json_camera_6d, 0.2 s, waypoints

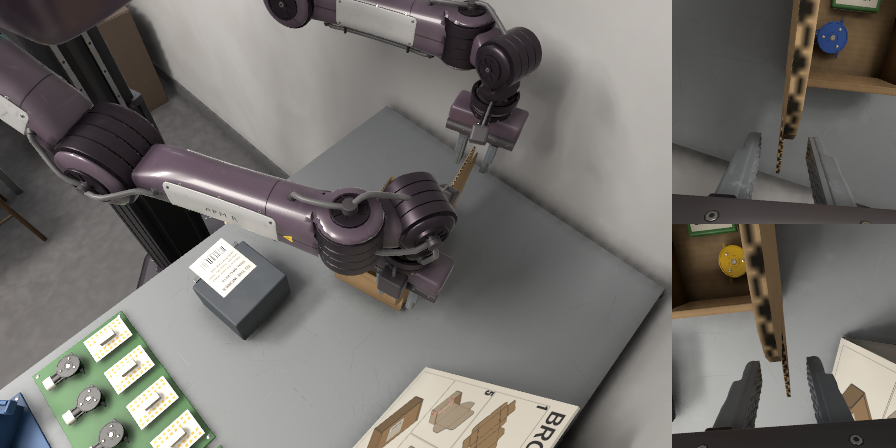R 90 100 640, 2 54 84, 85 44 -30, 36. L 240 -112 772, 3 54 84, -87 -41 29, 36. Base. Camera 749, -2 -54 -84
{"right": {"position": [0.090, 0.100, 0.640], "rotation": [0.532, -0.717, 0.451, 0.846, 0.437, -0.304], "gripper": 0.036}, "left": {"position": [0.240, -0.112, 0.772], "rotation": [-0.499, 0.735, -0.458, -0.866, -0.407, 0.291], "gripper": 0.036}, "base": [0.000, 0.000, 0.000]}

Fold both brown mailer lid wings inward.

{"right": {"position": [0.090, 0.100, 0.640], "rotation": [0.532, -0.717, 0.450, 0.846, 0.437, -0.304], "gripper": 0.036}, "left": {"position": [0.240, -0.111, 0.772], "rotation": [-0.499, 0.735, -0.459, -0.866, -0.407, 0.290], "gripper": 0.036}, "base": [0.000, 0.000, 0.000]}
